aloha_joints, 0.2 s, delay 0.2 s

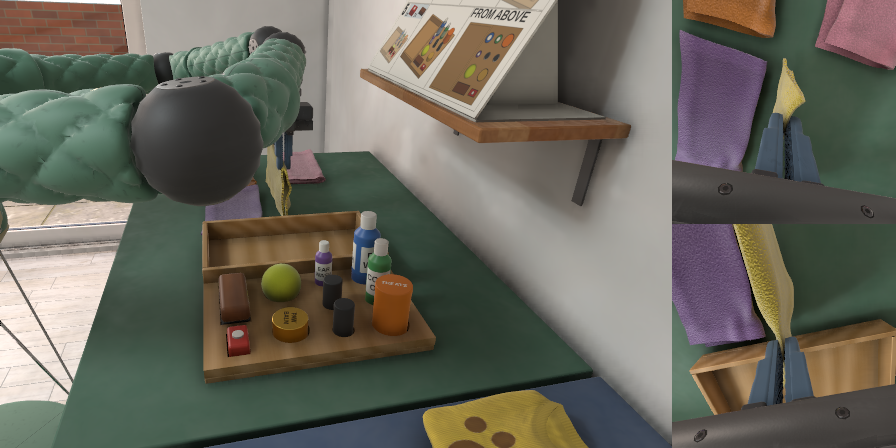R joints 98 27 -90 103 -83 92 -14, 727 22 146, -1 0 -100, 100 0 -1, 5. L joints 84 47 -73 111 90 -103 -26, 725 201 145, 0 0 -100, 100 1 0, 5. Torso joints 521. Base. Camera 587 -893 460, 24 86 -44, 97 -25 4
[1.469, 0.825, -1.266, 1.939, 1.578, -1.806, -0.459, 0.04, 1.707, 0.474, -1.567, 1.805, -1.440, 1.601, -0.237, 0.04, 0.521, 0.000, 0.000, 0.000]

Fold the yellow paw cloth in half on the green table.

[1.451, 0.828, -1.274, 1.943, 1.560, -1.791, -0.461, 0.00, 1.700, 0.475, -1.588, 1.810, -1.451, 1.579, -0.236, 0.00, 0.522, 0.000, 0.000, 0.000]
